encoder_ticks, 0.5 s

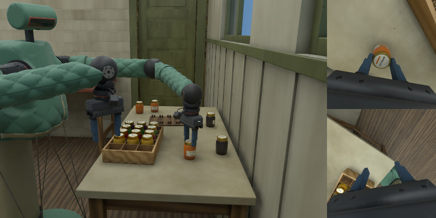R joints 96 81 -86 122 -84 98 -100, 597 -482 210, 0 1 -100, -64 -77 0, 70. L joints 91 8 -96 75 -88 85 -78, 854 -161 78, -1 0 -100, -59 81 1, 46. Torso joints 606. Base. Camera 893 -1303 526, -13 96 -26, 99 14 0
3141,2973,1072,3431,1092,3160,912,70,3080,2142,960,2896,1048,3011,1164,46,606,0,0,2048

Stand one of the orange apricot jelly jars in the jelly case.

3142,2974,1072,3431,1092,3161,912,70,3125,2153,990,2935,1081,3055,1192,36,606,0,0,2048
